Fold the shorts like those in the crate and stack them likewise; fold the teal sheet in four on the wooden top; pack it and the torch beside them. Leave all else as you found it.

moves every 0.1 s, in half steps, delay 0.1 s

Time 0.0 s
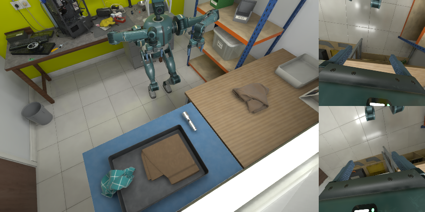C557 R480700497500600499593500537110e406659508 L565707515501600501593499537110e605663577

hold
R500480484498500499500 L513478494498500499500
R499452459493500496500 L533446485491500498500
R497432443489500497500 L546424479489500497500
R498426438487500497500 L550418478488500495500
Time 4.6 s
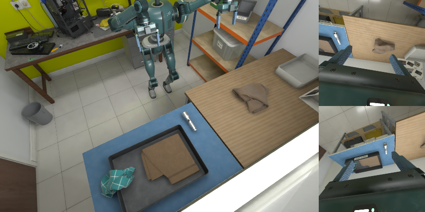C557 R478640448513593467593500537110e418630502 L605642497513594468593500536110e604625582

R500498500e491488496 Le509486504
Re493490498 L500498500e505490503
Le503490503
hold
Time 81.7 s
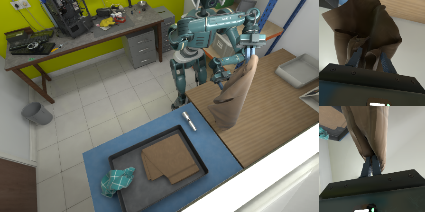C557 R597621383494553416600500493006e528608441 L599688395531525408595500532055e646690482

hold
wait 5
L500500500500500500473
L502500499
L504500499498500501460
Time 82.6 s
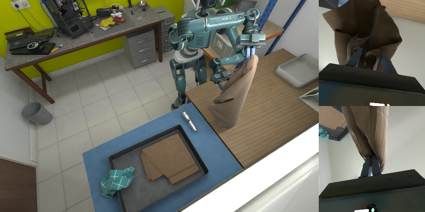C557 R597621383494553416600500493006e528608441 L599688395531525408595500532053e646690482

L502498501498500501460
L501500502500500500465
L500500500
hold
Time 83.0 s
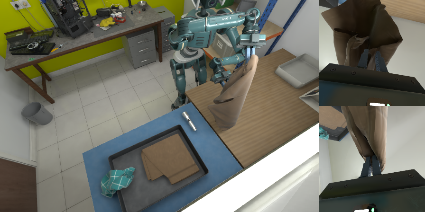C557 R597621383494553416600500493006e528608441 L600687395530524408595500531017e647690482

hold
hold
hold
hold
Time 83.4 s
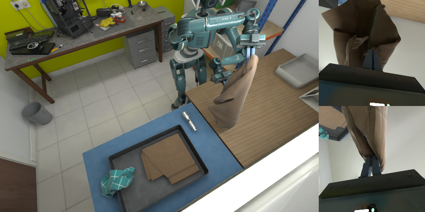C557 R597621383494553416600500493006e528608441 L600688394531524408595500532003e647690482

hold
hold
hold
hold
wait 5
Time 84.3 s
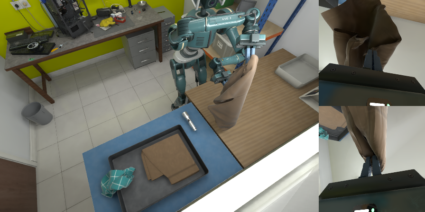C557 R597621383494553416600500493006e528608441 L600688394530524408595500531003e647690482

hold
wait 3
R503502503502490501500 L519494509510508491500
R506508507507478502500 L538488519518516483500
R507510511511472501500e467504492 L546482523523518477500
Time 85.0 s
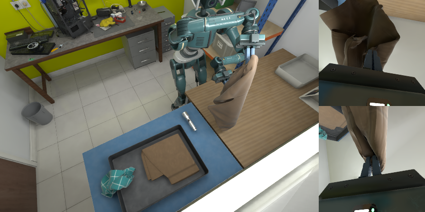C557 R598621383498555416600501498006e527609441 L602687396528527408596495528003e649689482

R507508511511472501500 L544484523523518477500
R507506511509474502500 L544484523523518477500
R507510511509474502500 L546486523523518477500e555462520
R507510511511472501500 L548486522523518477500e554458523
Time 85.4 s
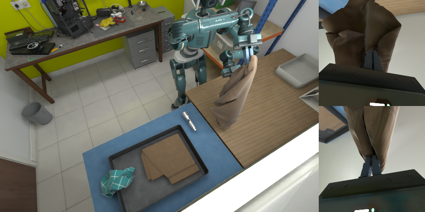C557 R599623386514561422598502519006e520610439 L612684401521538410596475512003e662683486

R507508511511472501500 L546484523521518478500e550460524
R507508511509472502500 L544484523521518478500
R505510511509472504500 L546486523523518477500
R505508511511472501500 L548486522523518477500
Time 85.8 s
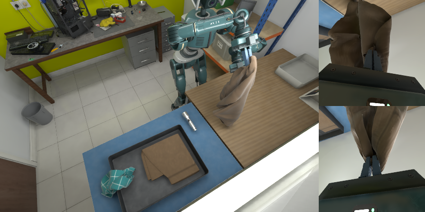C557 R601626388528567431592502539006e515613437 L622681405517549415591459494003e672675491

R503508512509474504500 L546484523521518478500
R501510510503474510500 L539474522519516480500
R496514509497474518500 L531468521518514483500
R492516508494474522500 L528464519517512485500
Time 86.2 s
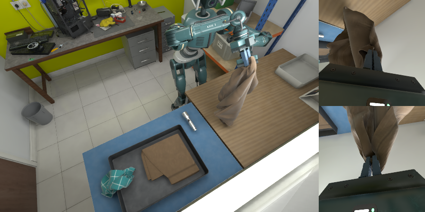C557 R601628390536572440583505556006e512617435 L631676410515559421582448476003e679667496

R489516507494474522500e492498500 L528464519515512486500
R491514507494474522500 L528464519515512486500
R492514508492474523500 L528462519514512484500
R490516509492476523500 L528462519514512484500
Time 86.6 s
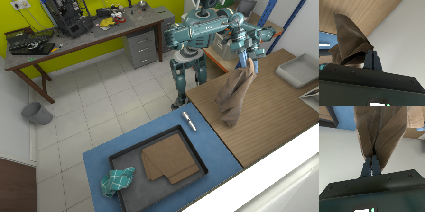C557 R599631391535575444568521570006e510617435 L637668414515567427573443463003e682660499

R489516507493476521500 L528464519515512486500
R491516507494474522500 L528464519515512486500
R491516507494474522500 L528462519515512486500
R491514507494476522500 L528462519514512484500
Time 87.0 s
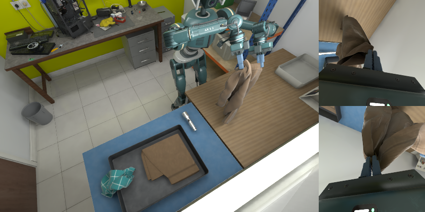C557 R597635393532578446550535580006e509618434 L643661418517572433563440450003e684653501

R489514507493476521500 L528464519514512484500
R489514507493474521500 L530464519515512486500
R489514507492474523500 L531462521515512486500
R492514508492476523500e499496502 L529462521514512484500
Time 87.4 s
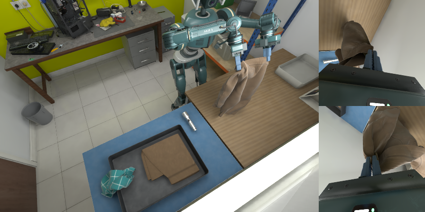C557 R595639394529580448528545585006e508619434 L650653422519578440551440439003e685647503

R492516508494476522500e499496502 L528462519514512484500
R491514507494474522500e496500501 L528462519515512486500
R491514505493476521500e496502501 L528464517515512486500
R495510504495486514500 L518478512e498478509
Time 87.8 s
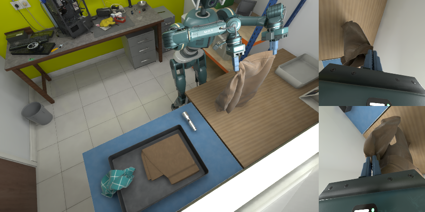C557 R594642395525582448504553585006e508619434 L656645426523581447539442428003e684640505

R497502503499494504500 L505492505503502495500
hold
R500498500 L500500500500500500500
hold
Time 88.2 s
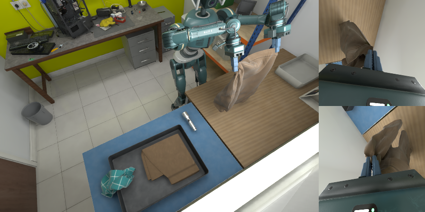C557 R593643396524582448498554584006e508619434 L658643427525582448535443426003e684637506

L500500500
hold
hold
hold
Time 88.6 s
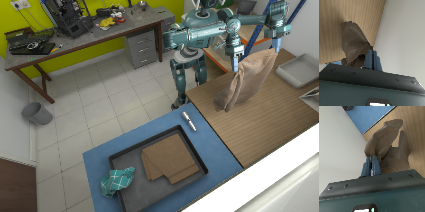C557 R593643396524582448498554584006e508619434 L658643427524582448535443426003e684637506

hold
hold
hold
hold
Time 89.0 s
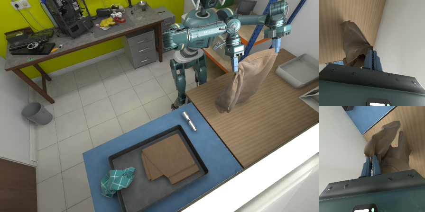C557 R593643396524582448498554584006e508619434 L658643427524582448536443426003e684637506

hold
hold
hold
hold
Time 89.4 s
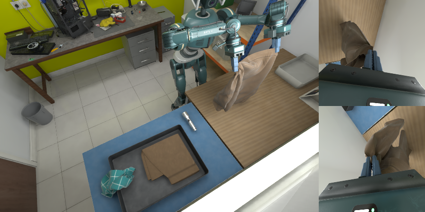C557 R593643396524582448498554584006e508619434 L658643427524582448535443426003e684637506

hold
hold
hold
hold
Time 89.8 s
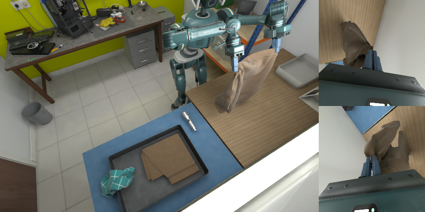C557 R593643396524582448498554584006e508619434 L658643427524582448535443426003e684637506

hold
hold
hold
hold
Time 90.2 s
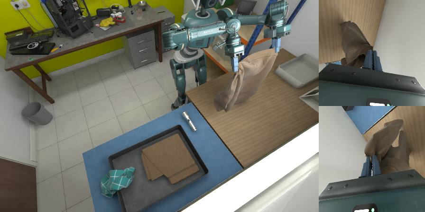C557 R593643396524582448498554584006e508619434 L658643427524582448535443426003e684637506

hold
hold
hold
hold
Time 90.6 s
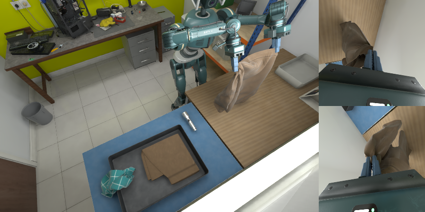C557 R593643396524582448498554584006e508619434 L658643427524582448536443426003e684637506

hold
hold
hold
hold
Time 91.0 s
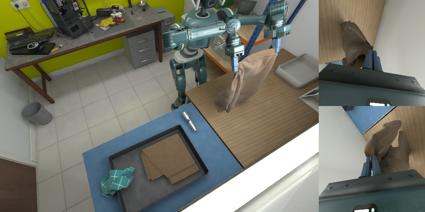C557 R593643396524582448498554584006e508619434 L658643427524582448536443426003e684637506

hold
hold
hold
hold
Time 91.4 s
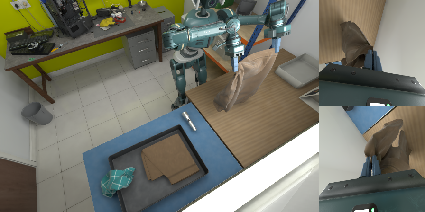C557 R593643396524582448498554584006e508619434 L658643427524582448536443426003e684637506

hold
hold
hold
hold
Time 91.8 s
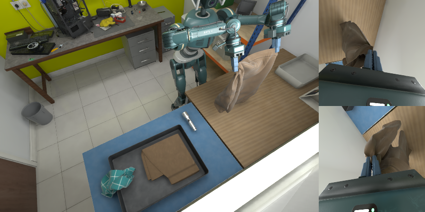C557 R593643396524582448498554584006e508619434 L658643427524582448536443426003e684637506

hold
hold
hold
hold
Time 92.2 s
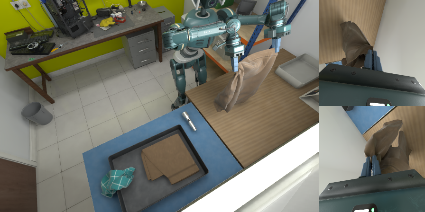C557 R593643396524582448498554584006e508619434 L658643427524582448536443426003e684637506

hold
hold
hold
hold
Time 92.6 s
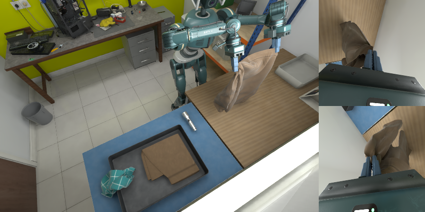C557 R593643396524582448498554584006e508619434 L658643427524582448536443426003e684637506

hold
hold
hold
hold
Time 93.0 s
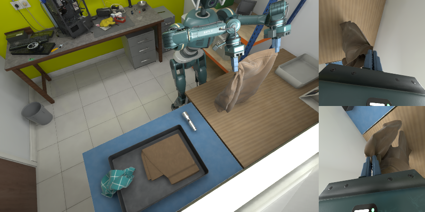C557 R593643396524582448498554584006e508619434 L658643427524582448536443426003e684637506

hold
hold
hold
hold
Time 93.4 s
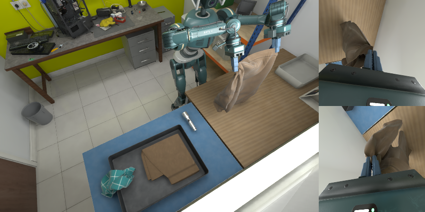C557 R593643396524582448498554584006e508619434 L658643427524582448536443426003e684637506

hold
hold
hold
R510518508509496493500 L497492497497502497500
R523538515517492487500 L492484494496504495500
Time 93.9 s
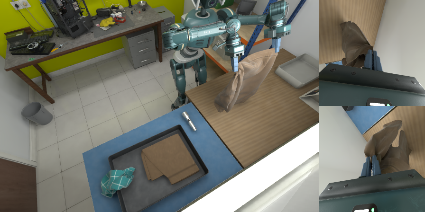C557 R593643396524582448498554584006e508619434 L658643427524582448536443426003e684637506

R528550517521490484500 L489480491496506493500
R528548519520488482500 L491480490494506493500
R528546519520488482500 L492480494494504493500
R528544519521488484500 L490480494494504493500
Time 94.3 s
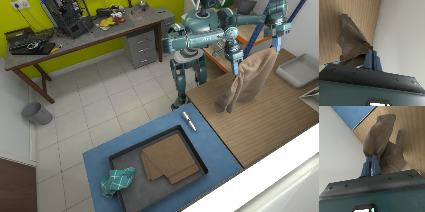C557 R598652399536585462497542591006e506626431 L656639425526579445530439427003e682636505

R528544517521490484500 L490480492493504491500
R528546517521490484500e494534487 L489480491493506491500
R526544520521488484500e495534489 L492480492494506493500
R526544520521488484500e495538489 L492480492494504493500
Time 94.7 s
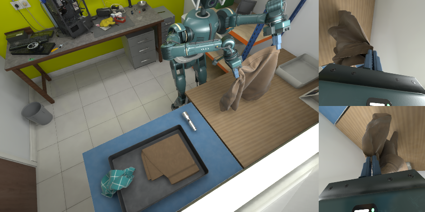C557 R605662403548585478494528596006e505634427 L654635424529575441525434429003e681633504

R526544518522490483500e497542488 L492482492494504493500
R526544518522490483500e499540490 L490482492496504493500
R528544517520490482500 L490480492494504493500
R528542517520488482500 L490480492494504493500
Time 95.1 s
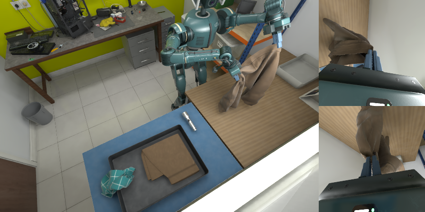C557 R610672407559580495489514598006e505642425 L652631422530572437519431430003e679632503

R526542518521488484500 L492480492494506493500
R524540518519490485500 L492482492494506493500
R515524510512494491500 L495488495
R505508503505498496500 L498494501499500498500
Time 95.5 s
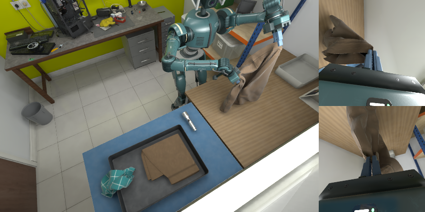C557 R616681410568572512482502598006e506652423 L650627420531567433513427433003e678630503

R501500502
hold
hold
R500500500500500500540
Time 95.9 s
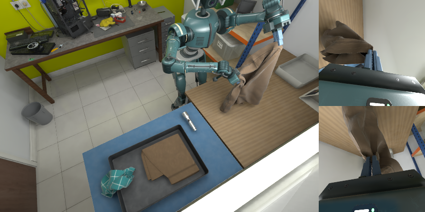C557 R617682411569571514481500598006e506653423 L650627420532567433513427433003e677629502

R500500500500500500540
R500500500500500500540
R500500500500500500540
R500500500500500500537
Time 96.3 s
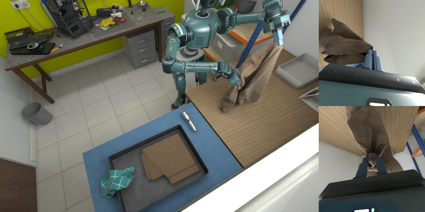C557 R617682410569571514481500598029e506653423 L650627420532567433513427433003e677629502

hold
hold
hold
hold
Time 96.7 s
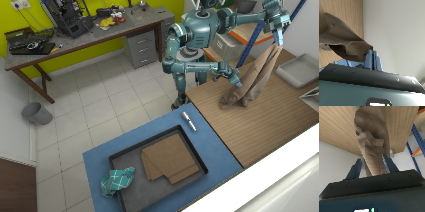C557 R617682410569571514481500598065e506653423 L650627420532567433513427433003e677630502

hold
hold
hold
hold
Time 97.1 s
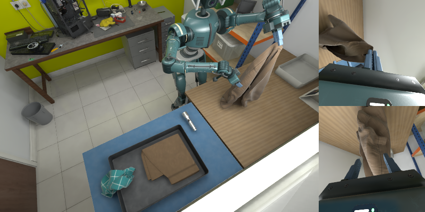C557 R617682410569571514481500598066e506653423 L650627420532567433513427433003e677630502

hold
R501500502
hold
hold
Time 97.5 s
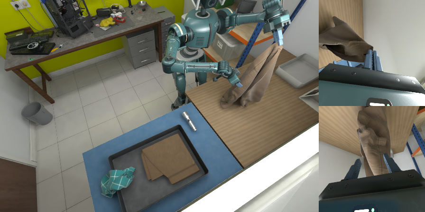C557 R617682411569571514481500598066e506653423 L650627420532567433513427433003e677630502

hold
R496498499500500500515
R478486496
R457474493501502496529
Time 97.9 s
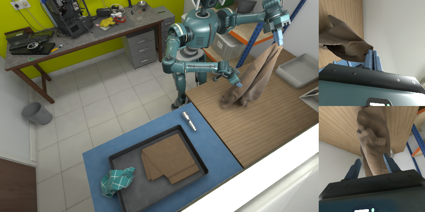C557 R616682411569571514481500598066e506653423 L650627420532567433513427433003e677630502

R446468492501504496500
R445470490501504496526
R448466491501502496500e449490518
R446474494503502495500
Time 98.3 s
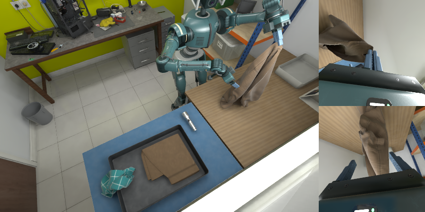C557 R606676409572569512483500599102e496653425 L650627420532567433513427433003e677630502

R451498497502506491500
R461528502500508485500
R464544506502508483500
R464544506502508485500
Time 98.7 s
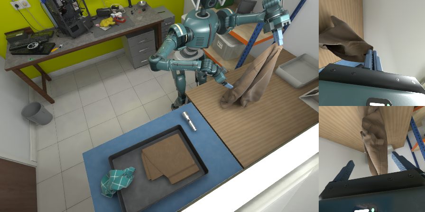C557 R596676408577563510487501599110e485655430 L650627420531567433513427433003e677630502

R462542506502510485500
R462542506502510483500
R462542506502510483500
R466538503502508485500
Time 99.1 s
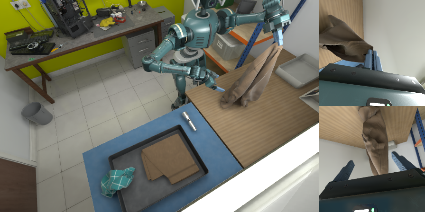C557 R588685409584553505494500600110e473662437 L650627420532567433513427433003e677630502

R478524504502504491500
hold
hold
hold
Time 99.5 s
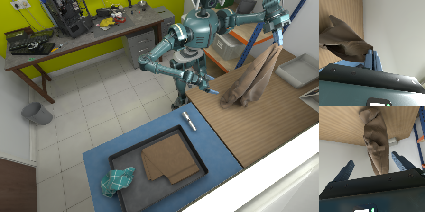C557 R583690410588547502498500600110e467664443 L650627420532567433513427433003e677630502

hold
hold
hold
hold
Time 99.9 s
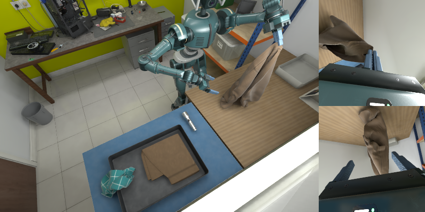C557 R583690410588547502498500600110e467664442 L650627420532567433513427433003e677630502

hold
hold
hold
hold
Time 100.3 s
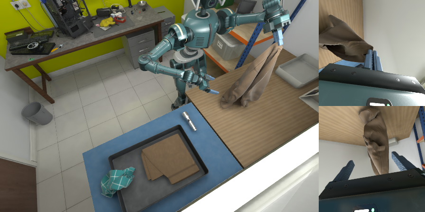C557 R583690410588547502498500600110e467664442 L650627420532567433513427433003e677630502

hold
hold
hold
hold
hold
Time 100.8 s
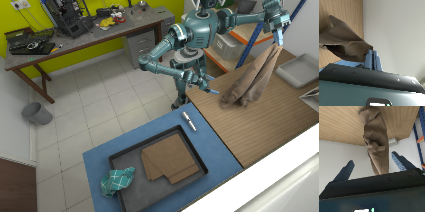C557 R583690410588547502498500600110e467664442 L650627420532567433513427433003e677630502

hold
hold
hold
hold
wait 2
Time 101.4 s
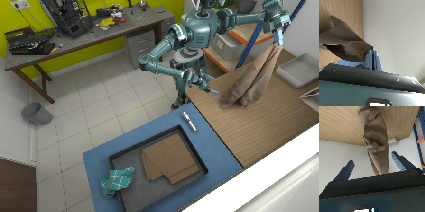C557 R583690410588547502498500600110e467664442 L650627420532567433513427433003e677630502

hold
hold
hold
hold
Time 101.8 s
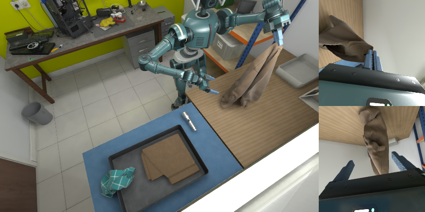C557 R583690410588547502498500600110e467664442 L650627420532567433513427433003e677630502

hold
hold
R514506505499512498495 L498498494
R528510511496522495489 L496498486
R533510516496524493500 L494500485
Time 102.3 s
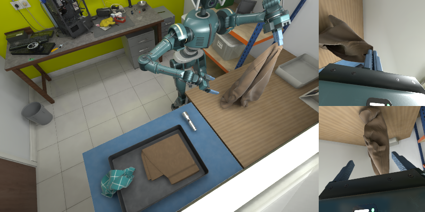C557 R584691410588547499501500600110e467664442 L650627420532567433513427433003e677630502

R531508516498524494484e508488492 L494498485
R529508515498522494500 L494498485
R527508513498518494500 L496498486
R527510513498520494488 L497500488
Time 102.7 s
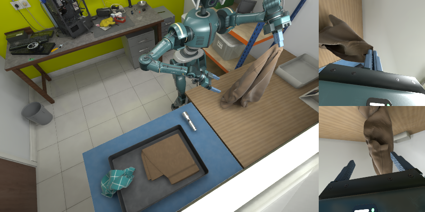C557 R591693413589543483518502598100e469663441 L649626416532567433513427433003e675628500

R528508513496522495500 L496498486
R531508514496524495495 L494496485
R533508514496526493500 L496496485
R533508514496526493494 L496498485
